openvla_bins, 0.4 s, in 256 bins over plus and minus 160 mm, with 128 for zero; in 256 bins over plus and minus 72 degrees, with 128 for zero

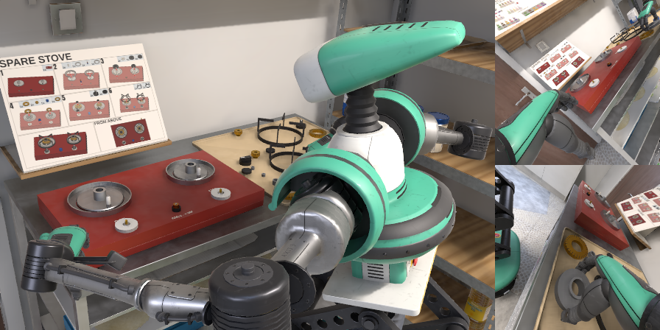R 216 39 1544, -6 89 45, -93 11 -35, 80, tips 15 -2 124, 23 93 126, 6 92 126, -10 40 66, -21 39 60. L -315 192 946, -11 65 75, 11 76 -64, 90, tips 15 6 125, 21 -99 126, 4 -99 125, -12 -100 122, -28 -99 104. Base. Camera 729, 5 -89 -44

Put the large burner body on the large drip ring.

128 127 128 128 128 128 163 128 146 128 128 121 129 128 120 127 128 128 124 129 128 125 128 128 128 128 128 128 239 128 128 128 128 128 128 128 128 128 128 128 128 128 128 128 128 128 128
